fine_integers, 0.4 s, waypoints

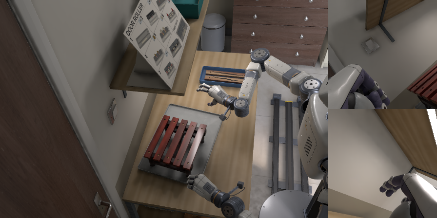R 542 -352 242, 55 -49 -67, 50 -45 74, 80, tips 15 -1 124, 24 94 126, 6 94 126, -10 40 66, -21 39 60. L 608 122 222, 58 -47 -67, -52 42 -74, 0, tips 21 -44 81, 18 -48 124, 6 -44 74, -10 -40 66, -22 -38 59. Base. Camera 561 825 1504, 11 -65 -75, -99 -5 -10
54169,-35150,24197,21427,9608,4298,8007,1467,-71,12409,2407,9429,12554,633,9443,12560,-982,4006,6588,-2099,3924,5977,60774,12217,22197,-11180,23384,-10385,0,2120,-4393,8051,1761,-4768,12442,616,-4367,7422,-999,-4016,6608,-2183,-3839,5942,0,0,0

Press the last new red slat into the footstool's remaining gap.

done
